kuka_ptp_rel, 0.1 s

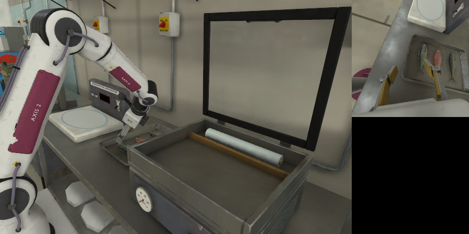R joints -5 23 110 49 54 35, 483 209 187, 2 61 -79, 88 37 30, 84. Camera 6 -580 613, 66 66 -36, 71 -70 2

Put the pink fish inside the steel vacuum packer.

PTP_REL {A1 -0.59, A2 2.81, A3 -3.63, A4 0.59, A5 -0.02, A6 3.26}
